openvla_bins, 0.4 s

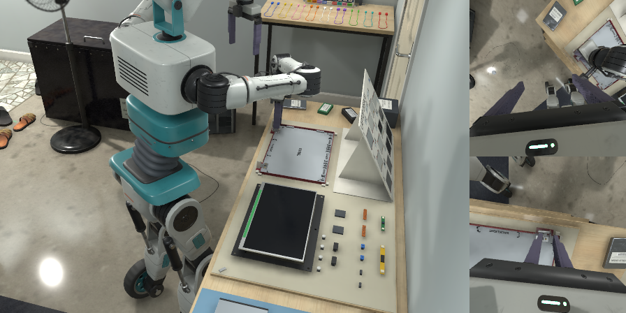R 169 -132 1854, -1 81 58, 26 -56 79, 27. L 35 -424 1795, -1 82 58, 64 45 -62, 128. Base. Camera 1003, 1 -82 -58

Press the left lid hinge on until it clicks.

131 143 124 128 128 128 54 128 128 128 128 128 128 255 128 128 128
